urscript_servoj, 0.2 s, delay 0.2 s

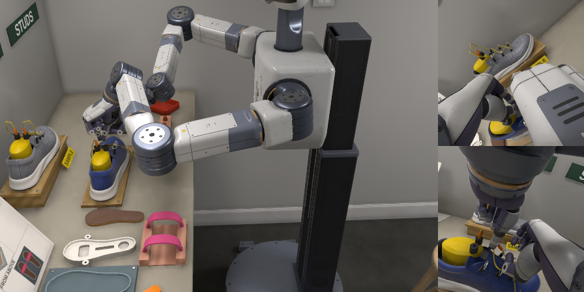R joints 98 34 -112 117 19 -64 125, 595 -34 143, 40 36 -84, 91 -16 37, 8, tips 17 30 107, 18 63 108, 7 43 74, -10 40 66, -22 39 60. L joints 83 17 -79 93 48 -92 70, 603 2 151, -2 6 -100, -100 0 2, 0, tips 14 -40 125, 16 -52 126, 7 -44 68, -10 -41 60, -22 -41 55. Torso joints 631. Base. Camera 272 1180 870, -2 -84 -54, -100 3 -1
servoj([1.7140, 0.5919, -1.9603, 2.0468, 0.3325, -1.1181, 2.1857]) # right
rq_move(234) # right
set_thumb([0.017, 0.030, 0.107]) # right
set_index([0.018, 0.063, 0.108]) # right
set_middle([0.007, 0.043, 0.074]) # right
set_ring([-0.010, 0.040, 0.066]) # right
set_little([-0.022, 0.039, 0.060]) # right
servoj([1.4554, 0.2922, -1.3745, 1.6165, 0.8445, -1.6023, 1.2224]) # left
rq_move(255) # left
set_thumb([0.014, -0.040, 0.125]) # left
set_index([0.016, -0.052, 0.126]) # left
set_middle([0.007, -0.044, 0.068]) # left
set_ring([-0.010, -0.041, 0.060]) # left
set_little([-0.022, -0.041, 0.055]) # left
set_torso([0.631])
set_base([0.000, 0.000, 0.0000])

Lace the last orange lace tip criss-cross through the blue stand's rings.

servoj([1.6364, 0.6188, -1.9184, 2.0392, 0.2480, -1.0900, 2.2989]) # right
set_middle([0.007, 0.043, 0.073]) # right
set_little([-0.021, 0.039, 0.059]) # right
servoj([1.4524, 0.2906, -1.3761, 1.6135, 0.8429, -1.6007, 1.2245]) # left
set_thumb([0.015, -0.046, 0.123]) # left
set_index([0.017, -0.046, 0.124]) # left
set_ring([-0.010, -0.041, 0.061]) # left
set_little([-0.021, -0.041, 0.055]) # left
set_torso([0.633])
